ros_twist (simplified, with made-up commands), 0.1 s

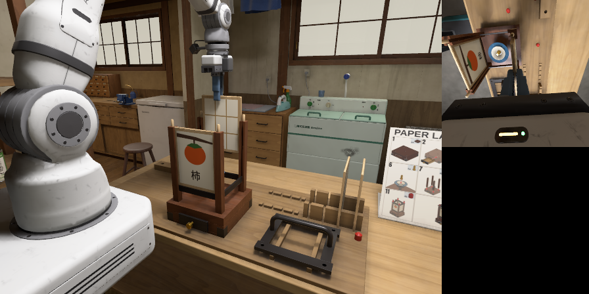R 560 -17 381, 0 0 -100, 100 1 0, 5. Base. Camera -166 -444 482, 83 48 -30, 50 -87 -2

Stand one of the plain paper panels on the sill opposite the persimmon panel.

twist: {linear: {x: 0.005, y: 0.001, z: -0.171}, angular: {x: 0.00, y: 0.00, z: 0.00}}
gripper: {position: 0.000}
cmd_vel: {linear: {x: 0.000, y: 0.000}, angular: {z: 0.00}}
